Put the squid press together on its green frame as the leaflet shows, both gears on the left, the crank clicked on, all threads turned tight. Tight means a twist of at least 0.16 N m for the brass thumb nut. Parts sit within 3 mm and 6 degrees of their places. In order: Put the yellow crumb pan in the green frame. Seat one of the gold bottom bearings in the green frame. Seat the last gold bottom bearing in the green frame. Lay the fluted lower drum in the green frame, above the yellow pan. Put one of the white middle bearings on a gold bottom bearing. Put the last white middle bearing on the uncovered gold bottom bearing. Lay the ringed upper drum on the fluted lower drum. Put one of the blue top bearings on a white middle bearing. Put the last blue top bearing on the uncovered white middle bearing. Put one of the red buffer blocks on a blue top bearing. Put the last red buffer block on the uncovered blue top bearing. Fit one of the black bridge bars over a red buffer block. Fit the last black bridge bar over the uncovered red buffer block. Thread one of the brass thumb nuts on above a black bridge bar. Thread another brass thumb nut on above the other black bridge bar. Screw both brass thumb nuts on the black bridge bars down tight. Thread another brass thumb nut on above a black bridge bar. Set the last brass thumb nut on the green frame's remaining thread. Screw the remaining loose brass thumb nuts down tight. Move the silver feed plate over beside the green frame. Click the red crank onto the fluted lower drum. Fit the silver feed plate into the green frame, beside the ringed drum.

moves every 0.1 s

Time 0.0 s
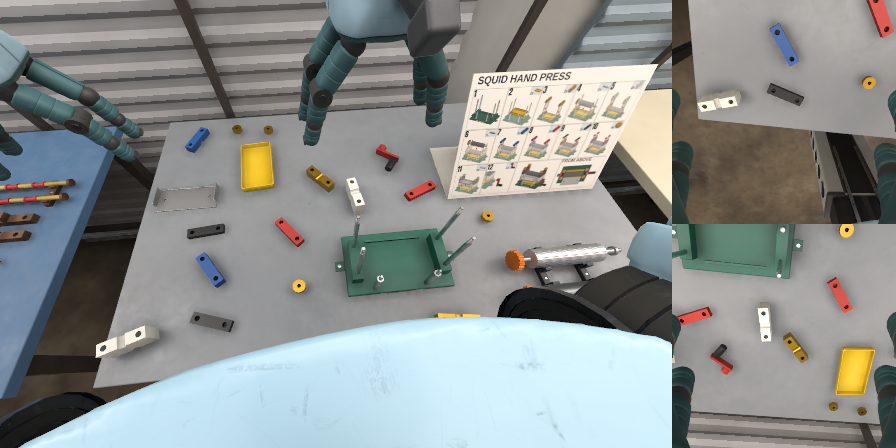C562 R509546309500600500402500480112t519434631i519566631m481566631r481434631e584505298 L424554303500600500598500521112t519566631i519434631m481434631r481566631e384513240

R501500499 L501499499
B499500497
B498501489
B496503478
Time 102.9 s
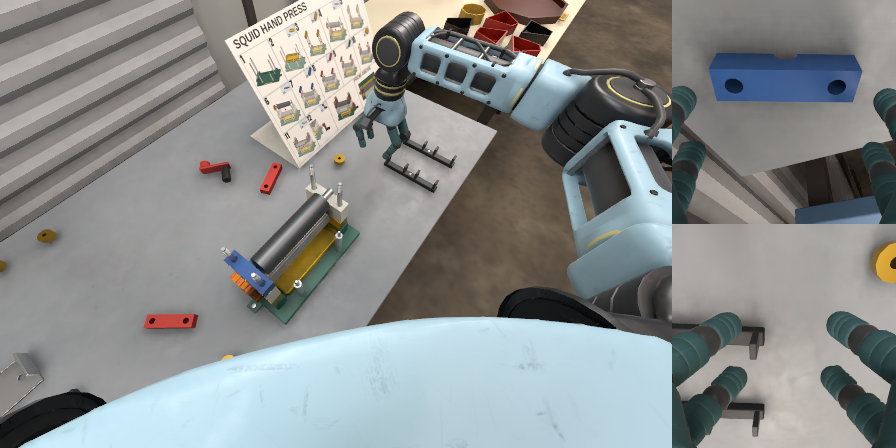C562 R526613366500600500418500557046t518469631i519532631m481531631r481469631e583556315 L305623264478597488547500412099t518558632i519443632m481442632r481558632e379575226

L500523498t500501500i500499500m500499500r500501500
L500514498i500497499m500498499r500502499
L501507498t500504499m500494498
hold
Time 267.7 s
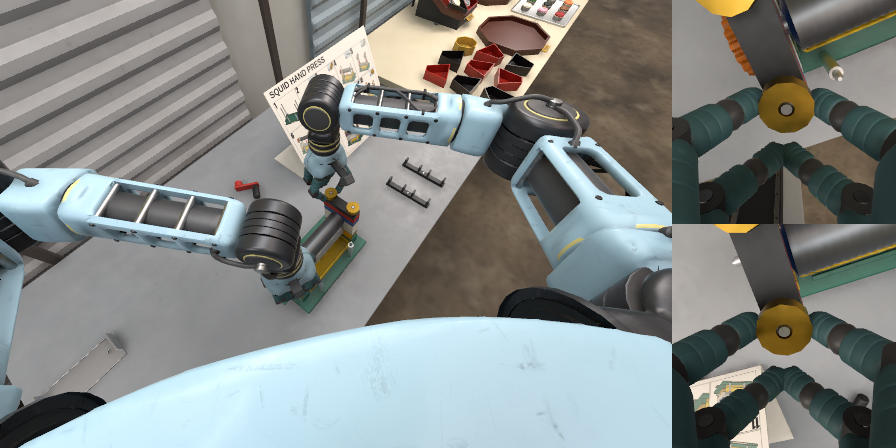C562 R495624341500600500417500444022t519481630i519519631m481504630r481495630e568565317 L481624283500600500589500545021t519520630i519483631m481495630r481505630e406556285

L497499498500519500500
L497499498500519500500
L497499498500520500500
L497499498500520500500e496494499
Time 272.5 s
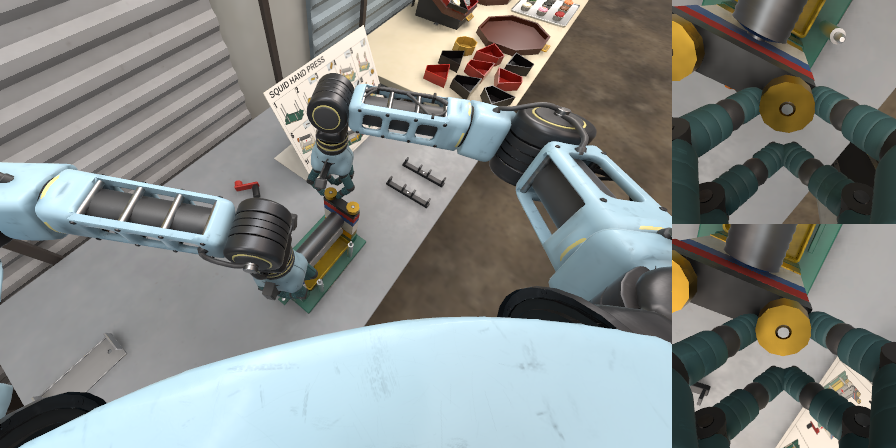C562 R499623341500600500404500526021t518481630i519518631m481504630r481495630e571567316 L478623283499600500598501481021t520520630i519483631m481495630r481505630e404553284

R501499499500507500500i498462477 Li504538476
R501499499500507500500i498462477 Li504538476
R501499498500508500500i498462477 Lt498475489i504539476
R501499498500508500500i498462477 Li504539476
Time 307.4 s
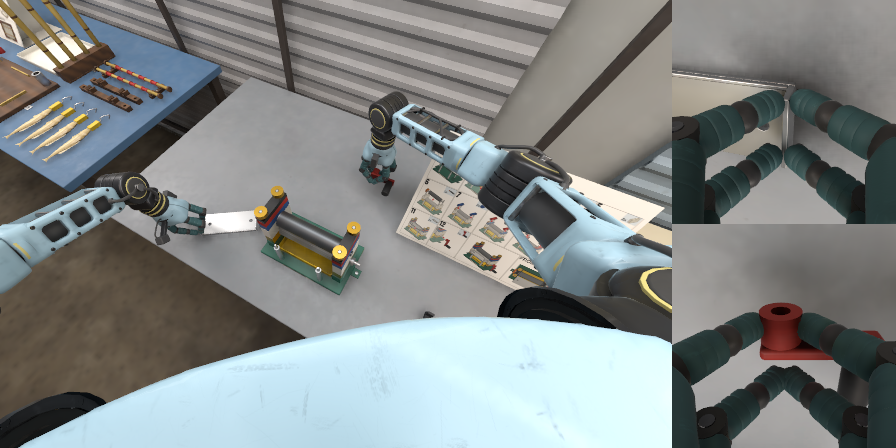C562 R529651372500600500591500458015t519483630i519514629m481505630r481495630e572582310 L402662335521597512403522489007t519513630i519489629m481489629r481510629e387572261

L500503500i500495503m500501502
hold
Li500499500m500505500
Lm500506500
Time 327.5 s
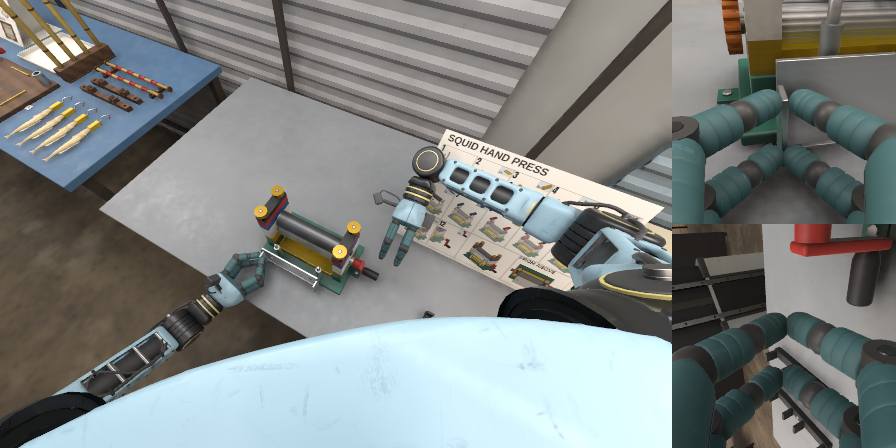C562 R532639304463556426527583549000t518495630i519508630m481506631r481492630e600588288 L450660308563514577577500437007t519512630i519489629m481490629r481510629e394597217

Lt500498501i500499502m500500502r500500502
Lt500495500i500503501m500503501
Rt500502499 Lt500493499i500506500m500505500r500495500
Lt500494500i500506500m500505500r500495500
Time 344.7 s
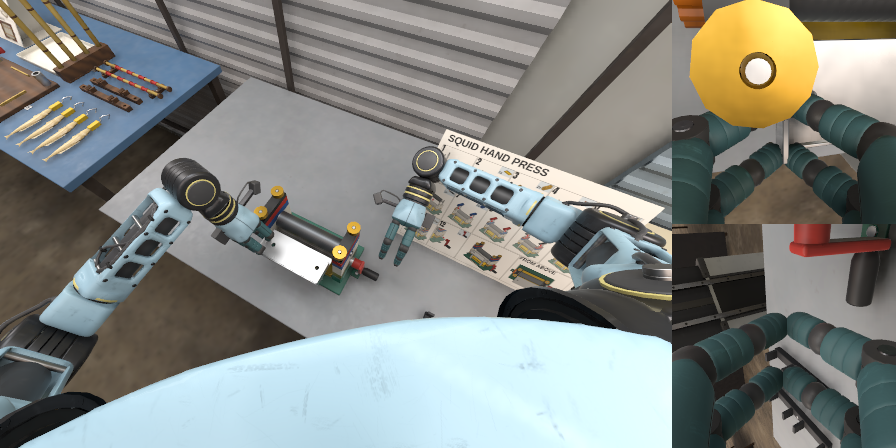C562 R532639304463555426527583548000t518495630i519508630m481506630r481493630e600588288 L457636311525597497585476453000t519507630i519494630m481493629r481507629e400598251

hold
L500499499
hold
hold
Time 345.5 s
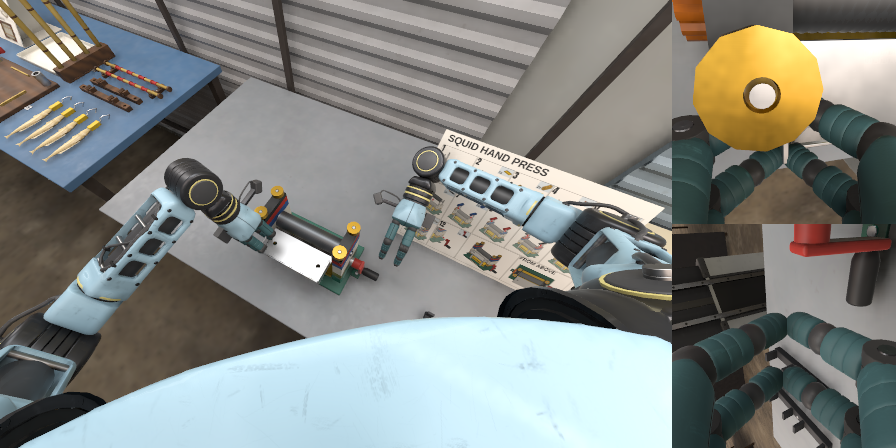C562 R532639304463555426527583548000t518495630i519508630m481506630r481493630e600588288 L457637312525597497585476453000t519507630i519494630m481493629r481507629e401598251

L499506498
Rr500504499 L499506498
L499506498
Rm500496499 L500506499
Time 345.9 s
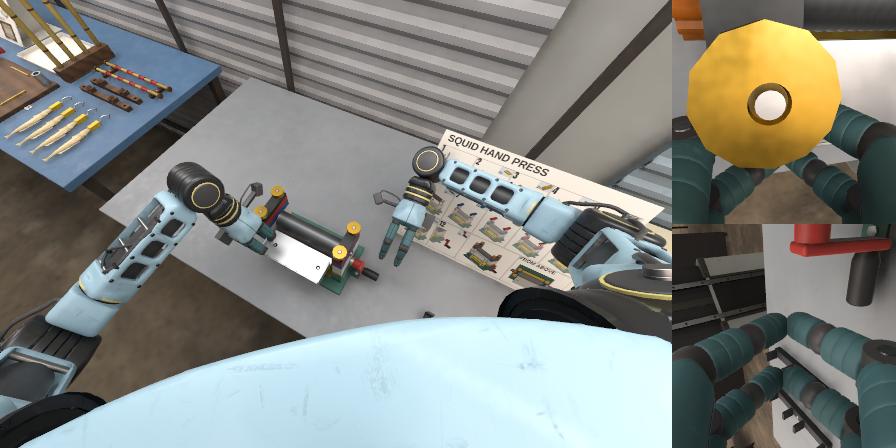C562 R532639304463555426527583548000t518495630i519508630m481506630r481493630e600588288 L457639312525597497585476453000t519507630i519494630m481493629r481507629e401599251

L500507499
L500507499
L500506499i500542460r500460467
L500506499
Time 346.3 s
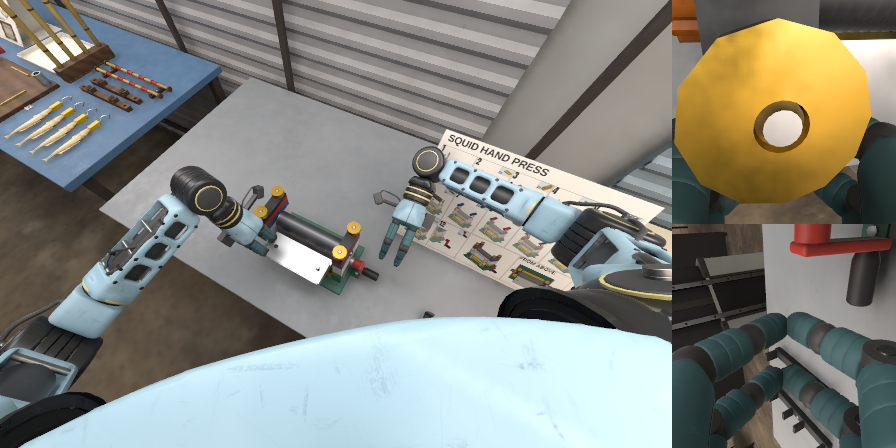C562 R532639304463555426527583548000t518495630i519508630m481506631r481493630e600588288 L457641312525597497585476453000t519507630i519494630m481493629r481507629e401599250

L500505499
L500499499
hold
L500499499
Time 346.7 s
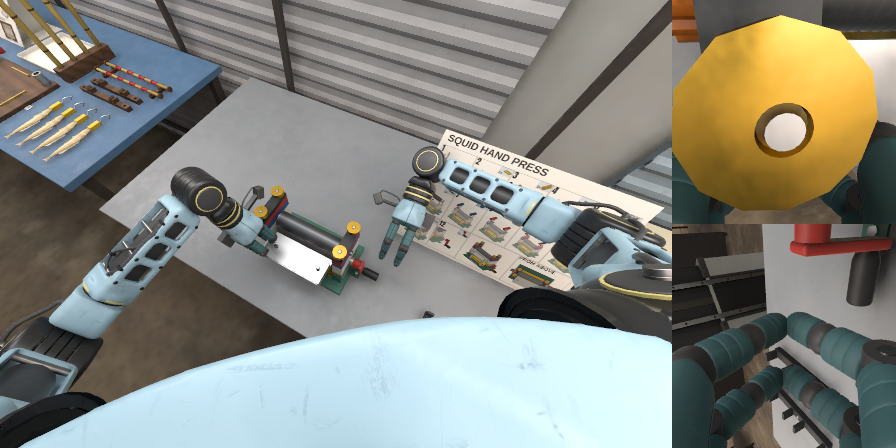C562 R532639304463555426527583548000t518495630i519508630m481506631r481493630e600588288 L457642312526597497585476452000t519507630i519494630m481493629r481506630e401599250

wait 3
Lt500469477i500541463m500540463r500462470
Rm500497498r500503498 Lt500484491i500523486m500523486r500479488
Lt500501500i500499500m500499500r500501500
Lt500502500i500498500m500498500r500502500
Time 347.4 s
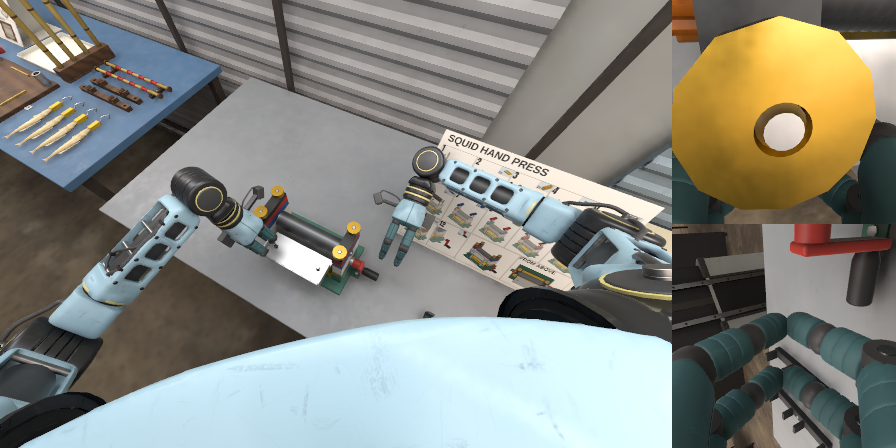C562 R532639304463555426527583548000t518495630i519508630m481506630r481493630e600588288 L457642312525597497585476453000t519508630i519493630m481492630r481507630e401599250

Rr500503499 L500500499t500504500i500496500m500496500r500504500
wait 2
Lt500501500i500498500
Lt500502501i500497501m500498501r500502501
Lm500498501r500503501
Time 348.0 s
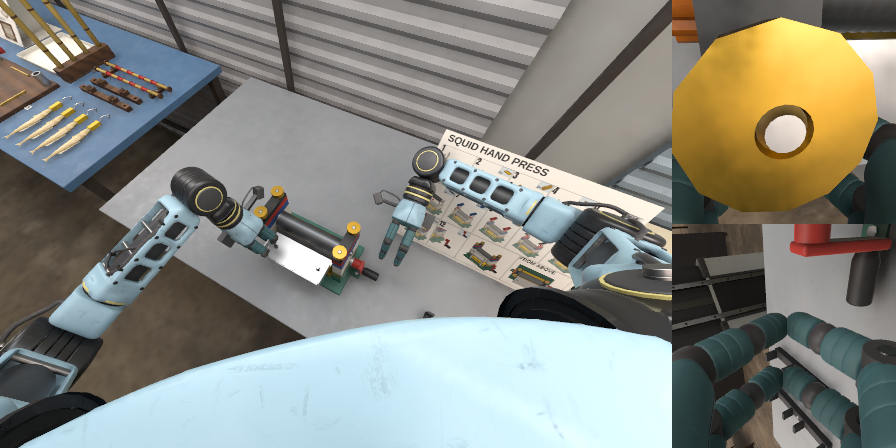C562 R532639304463555426527583548000t518495630i519508630m481506630r481493630e600588288 L457642312526597497585476453008t519512630i519488630m481488630r481512630e401599250

Lt500502501m500498501
Li500498501m500498501
Ri500496499 Lt500502500
Li500499500
hold
L500499499t500502501
L500495498
Rm500496499 L499489498t500503501
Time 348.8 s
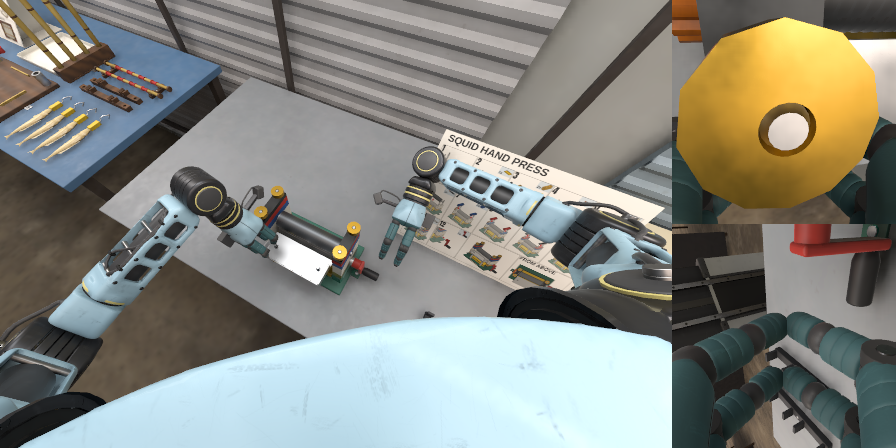C562 R532639304463555426527583548000t518495630i519508631m481506630r481493630e600588288 L457642312526597497585476453012t519514631i519486631m481486631r481514631e401599250

L498484497
L495479497t500501500
L486474495t500499500
L476468494
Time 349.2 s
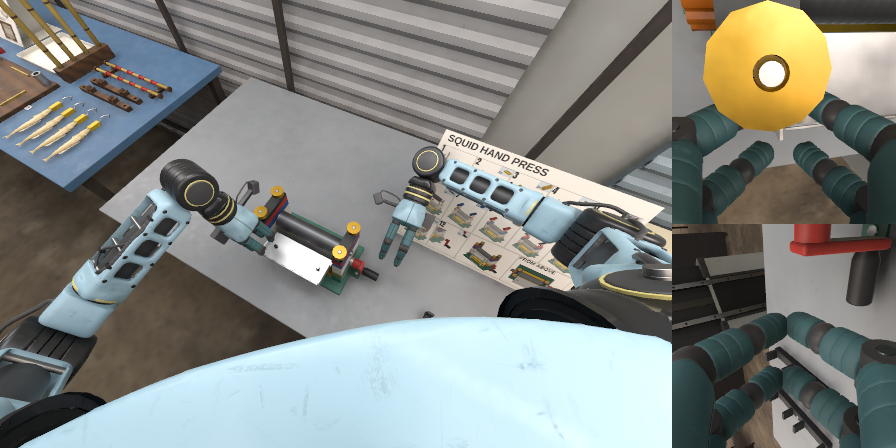C562 R532639304463555426527583548000t518495630i519508631m481506630r481492630e600588288 L456637311526597497585476453014t519516631i519486631m481486631r481514631e399598250

L466462492499501500500
L459457491e471473493
L456454490e468467492
L456454490e466460490
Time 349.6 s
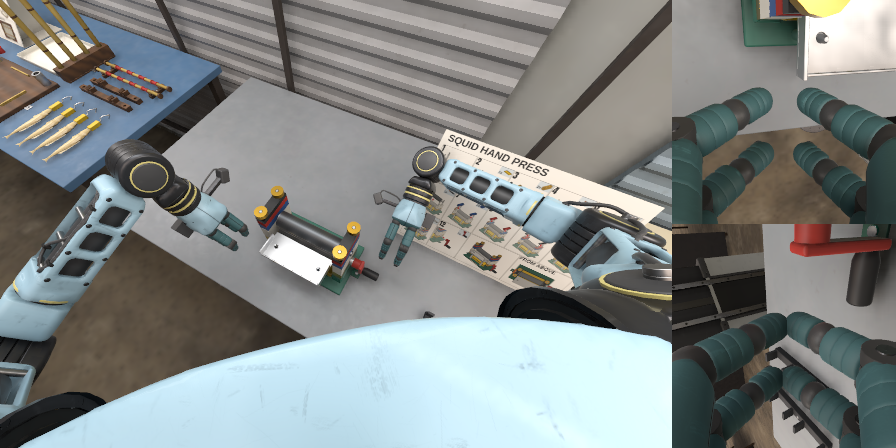C562 R532639304463555426527583548000t518495630i519508631m481506630r481492630e600588288 L444622309526597497584476452013t519515631i519486631m481486631r481514631e391590248

L459458491e470461489
L466464492
L478476495
L489487497
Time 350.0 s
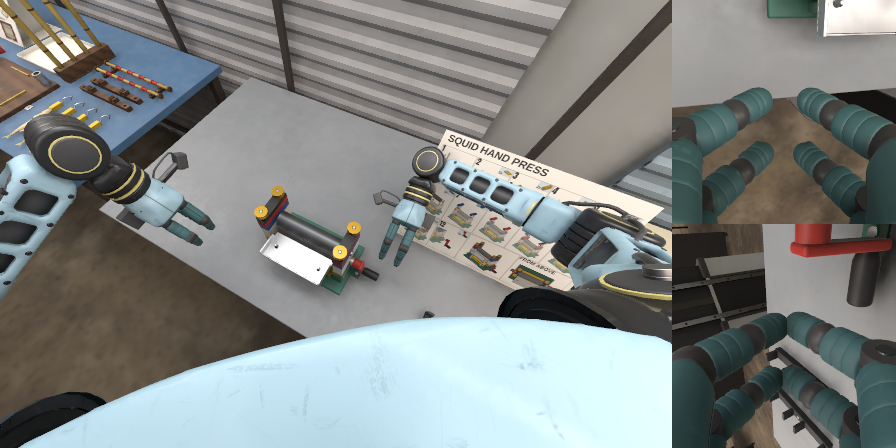C562 R532639304463555426527583548000t518495630i519508631m481506630r481492630e600588288 L433612307526597497584476452013t519515631i519486631m481486631r481514631e383580244

hold
hold
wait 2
Rt500499500i500499499m500499499r500501499
Rt500491501i500507500m500509500r500492500
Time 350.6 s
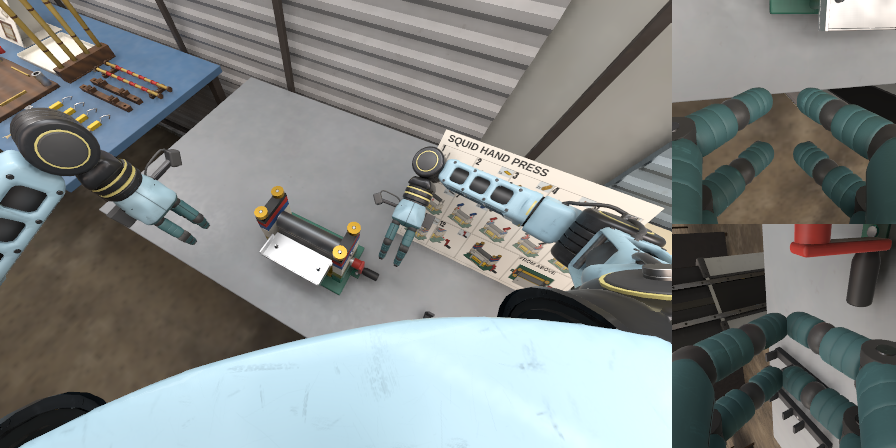C562 R532639304463555426527583549000t518495630i519508631m481506630r481492630e600588288 L431610306526597496584476452013t519515631i519486631m481486631r481514631e383579244

Rt500482501i500515501m500518501r500484501
Rt500482501i500516501m500519501r500483501
hold
Rt500495500i500505500m500506500r500495500
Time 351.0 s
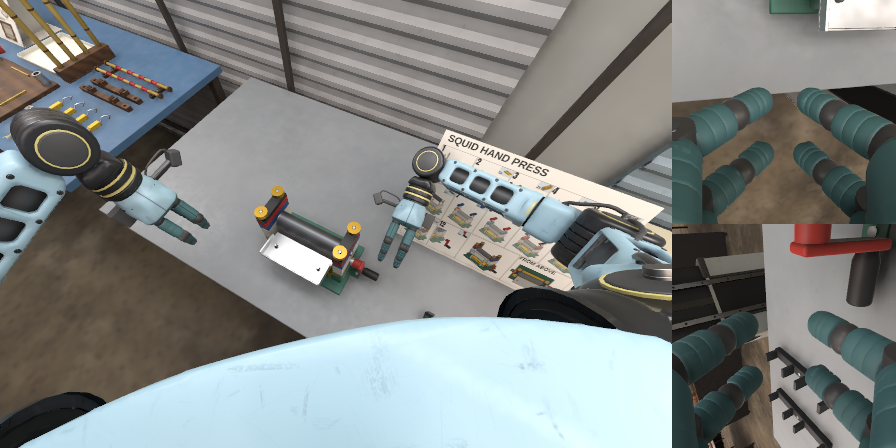C562 R532639304463555426527583548030t518477631i519523631m481523631r481477631e600588288 L431610306526597496584476452013t519515631i519486631m481486631r481514631e383579244

Rt500499500
hold
Rt500501500m500499500
hold
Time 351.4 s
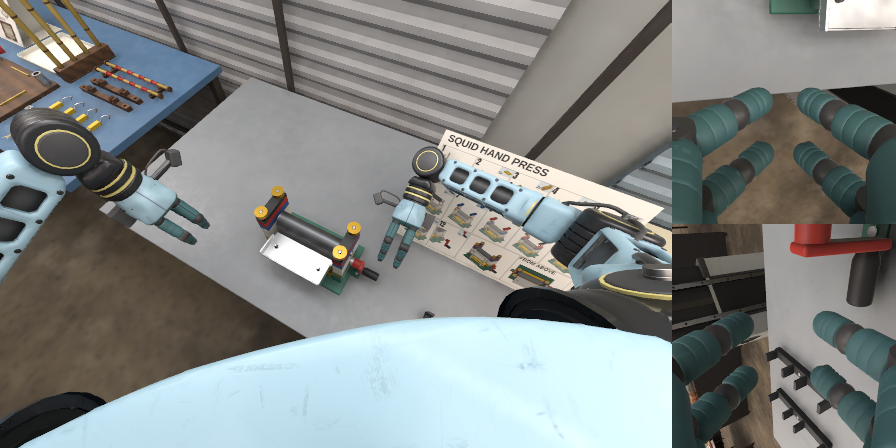C562 R532639304463555426527583548032t518476631i519524631m481525631r481476631e600588288 L431610306526597496584476452013t519515631i519486631m481486631r481514631e383579244

Rr500501500
Ri500499500m500499500
hold
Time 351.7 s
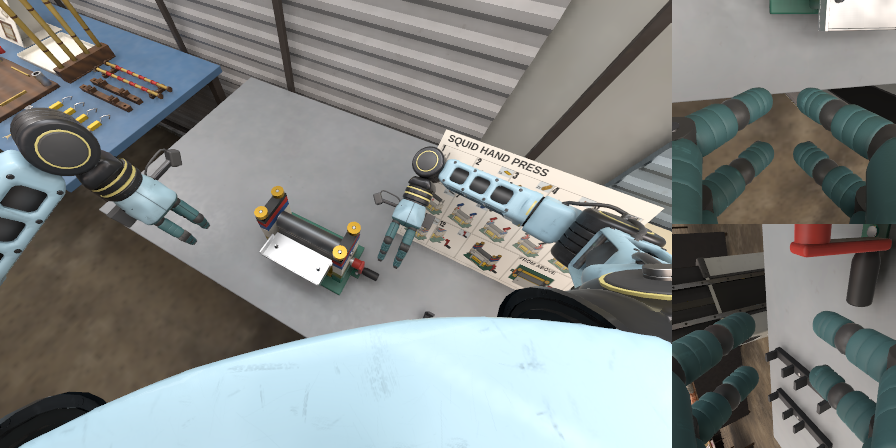C562 R532639304463555426527583548031t518476631i519524631m481524631r481476631e600588288 L431610306526597496584476452013t519515631i519486631m481486631r481514631e383579244

Rr500501500
done
